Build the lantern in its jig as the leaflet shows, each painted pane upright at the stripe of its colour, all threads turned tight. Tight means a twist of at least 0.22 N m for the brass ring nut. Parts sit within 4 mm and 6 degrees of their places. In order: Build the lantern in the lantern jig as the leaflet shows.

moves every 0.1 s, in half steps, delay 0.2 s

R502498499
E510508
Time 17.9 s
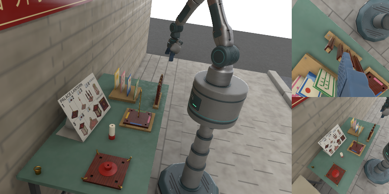C531 R568664657501600500524499403090e601524609

E535526
E568550
E595571
E606579
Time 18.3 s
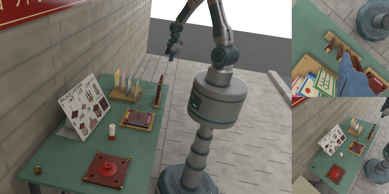C531 R568664657501600499524499403090e601524609

E597572
E568551
hold
hold
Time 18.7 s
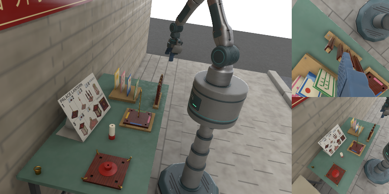C531 R568664657501600499524499403090e601524609

hold
hold
hold
hold
hold
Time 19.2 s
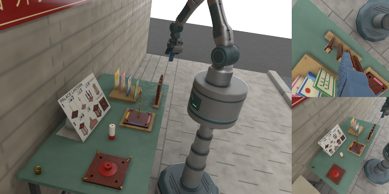C531 R568664657501600499524499403090e601524609

R502496499
hold
Re503506495
Re506510491
R505496497e509512490
Re509512488
Re509516488
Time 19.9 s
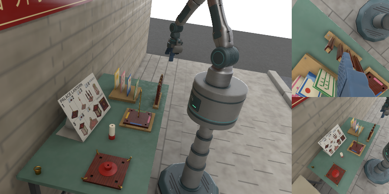C531 R568664657501600499524499403090e602525608

Re510520486
Re512522484
Re513524482
R502496499e513526481
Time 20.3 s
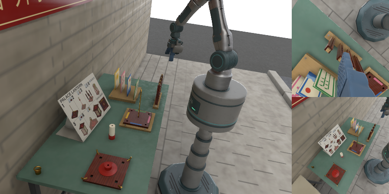C531 R568664657501600500524499403090e605529604

Re513528481
Re513530481
Re513530481
Re513532481
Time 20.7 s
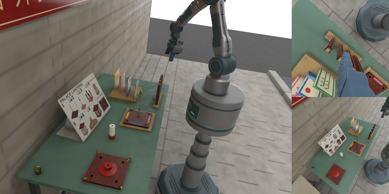C531 R568664657501600500524499403090e607534600

Re513532481
R503498497e513534482
Re513534482
Re513534482
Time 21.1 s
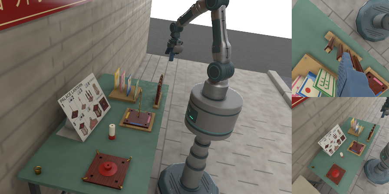C531 R568664657501600500524500403090e610540596

Re512534484
Re510534486
Re510534486
Re510536486
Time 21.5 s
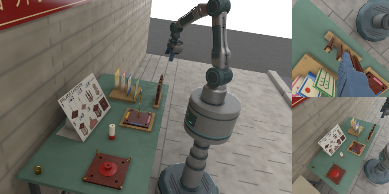C531 R568663657501600500524499403090e614549590

Re510538486
Re509536488
Re506530491
Re503524495
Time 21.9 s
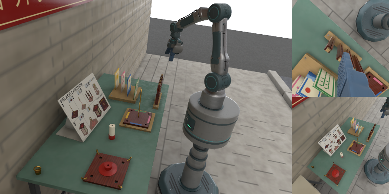C531 R568664657501600500524499403090e616555588

R502500499e503518497
Re503514497
hold
hold
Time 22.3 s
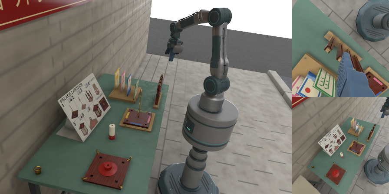C531 R568664657501600500524499403090e617560586

hold
hold
R491500477500496500496
R476498455500490500487
R457496425500484500500
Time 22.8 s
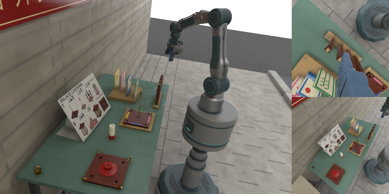C531 R568664657501600500524499403090e617561585

R444498403499478502482
R436498392499474502500
R434498389499474502493
R433498387499476502500
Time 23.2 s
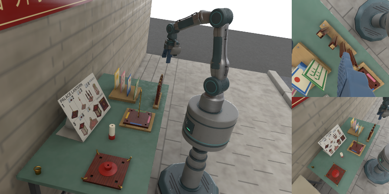C531 R558664640501600500537500407068e618559577

R432498388499476502500
R433498387497474501500
R434498387497474501500
R434498387499474502500
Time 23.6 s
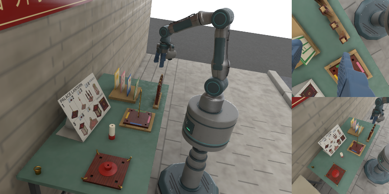C531 R543664617501600501553501415061e616559572

R432496386498474503497
R432496386496474502500
R432500386496474502500
R431504388497476503500
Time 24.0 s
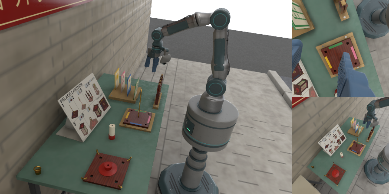C531 R528663593501600501568500427058e610560568

R432512389494476505500
R435530390489478509500
R437552397484482512500
R442572406479488515500
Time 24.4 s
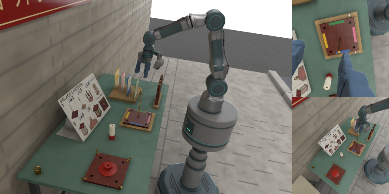C531 R515665573500600500579500439058e603562565

R447584415475490517500
R451590420471492518500
R452594422471494518500
R452596424471494517500
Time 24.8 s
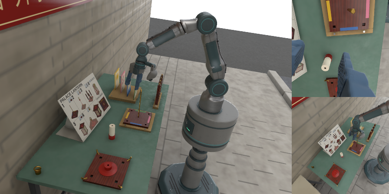C531 R502682550490598484585500448058e587568562

R453594423471494517500
R453590425471494519500
R457584430473494517500
R465566448480496513500
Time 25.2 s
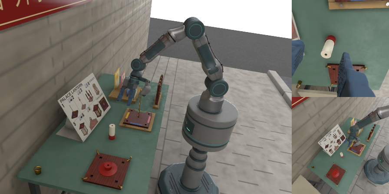C531 R493700535482593466588499452058e574575560

R477544465487498509500
R489520483492498506500
hold
hold
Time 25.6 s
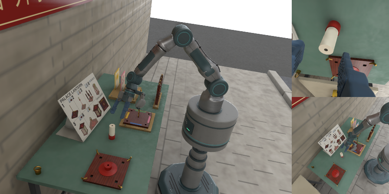C531 R485715523476585452589500455058e561587558

hold
hold
hold
hold
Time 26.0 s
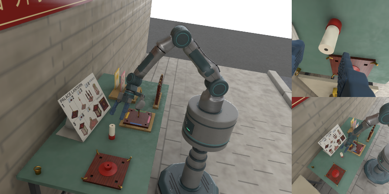C531 R485715523476584451590500455058e561587558

R504496498
hold
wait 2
R493512499500502500497
R484530495499502498495
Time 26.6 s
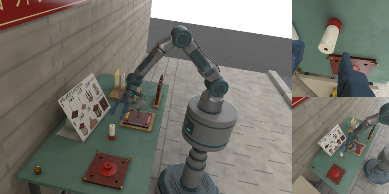C531 R485715523476584451590500455058e561587558

R479548481
R480558470
R484556465
R487548471501500502492
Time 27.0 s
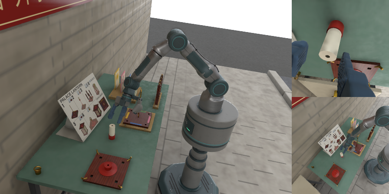C531 R481723520476584451589499455053e556592557

R489530483
R493512495
R496500500
hold
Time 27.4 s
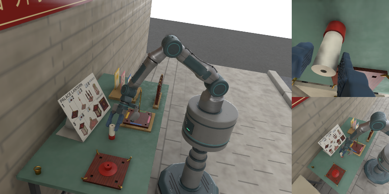C531 R477732515476584452589500455045e550601553

hold
R503498501498500501460
R503498501498500501460
R503498501500500500460
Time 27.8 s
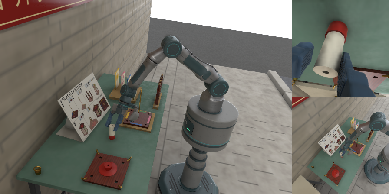C531 R477732515476584452589500455045e549601553

R502496499
R502496499500500500490
R502496499500500500490
R503498501500500500490
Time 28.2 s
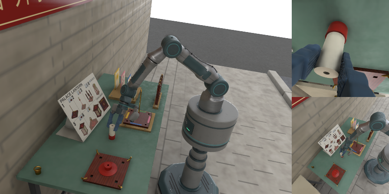C531 R477732515476584451589500455033e549601553

hold
hold
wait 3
R503474501
R506450504
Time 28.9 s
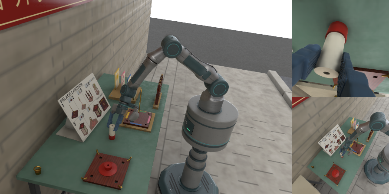C531 R477732515476584451589499455033e549601553

R521426523
R535412543
R548402559
R554402567
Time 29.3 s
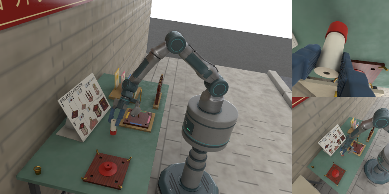C531 R481719520475584451589500455033e557590557

R556402570
R555402569
R555402568
R555404568500498500500
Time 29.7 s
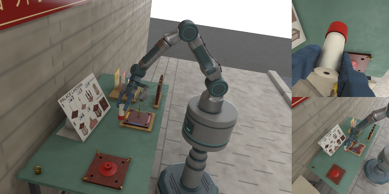C531 R492698534475584451589500454033e574575564

R555402568
R555402569
R557404570
R558410572502498499500
